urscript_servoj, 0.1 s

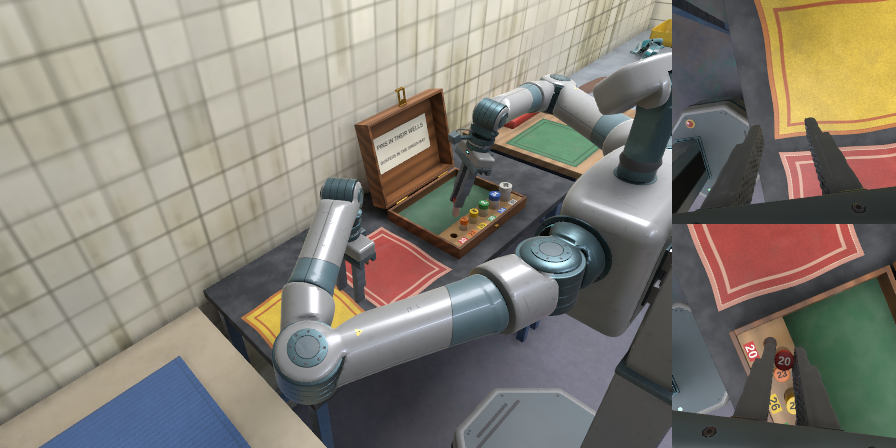R joints 88 36 -78 131 87 -87 36, 475 -77 150, 14 22 -97, 85 -52 0, 19. L joints 88 73 -73 130 99 -101 -32, 430 379 161, 0 -1 -100, 100 0 0, 46. Torso joints 673. Base. Camera -148 863 933, 62 -49 -61, -67 -74 -8
servoj([1.5386, 0.6369, -1.3568, 2.2941, 1.5202, -1.5214, 0.6304]) # right
rq_move(217) # right
servoj([1.5307, 1.2770, -1.2828, 2.2720, 1.7285, -1.7651, -0.5628]) # left
rq_move(163) # left
set_torso([0.673])
set_base([0.000, 0.000, 0.0000])

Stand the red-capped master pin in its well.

servoj([1.4796, 0.6004, -1.3976, 2.3194, 1.4316, -1.4995, 0.6749]) # right
rq_move(254) # right
servoj([1.5313, 1.2763, -1.2824, 2.2728, 1.7293, -1.7650, -0.5611]) # left
set_base([0.000, 0.000, -0.0002])
